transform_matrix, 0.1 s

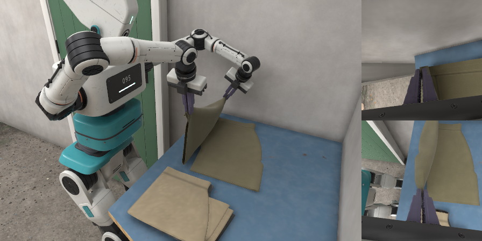R 376 70 1062, -8 35 -94, 100 -1 -9, 4. L 391 492 951, -47 34 -81, 87 0 -50, 5. Base. Camera 758 -747 1533, -39 77 -50, 89 46 1
right matrix: 0.043 0.996 -0.077 0.376 0.938 -0.013 0.345 0.070 0.343 -0.087 -0.935 1.062; gripper: 0.004
left matrix: 0.174 0.866 -0.468 0.391 0.939 -0.003 0.344 0.492 0.297 -0.500 -0.814 0.951; gripper: 0.005
base: 0.000 0.000 0.000

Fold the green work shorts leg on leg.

right matrix: 0.043 0.996 -0.078 0.380 0.938 -0.014 0.346 0.071 0.343 -0.089 -0.935 1.062; gripper: 0.000
left matrix: 0.175 0.865 -0.470 0.392 0.939 -0.003 0.345 0.492 0.297 -0.502 -0.813 0.950; gripper: 0.004
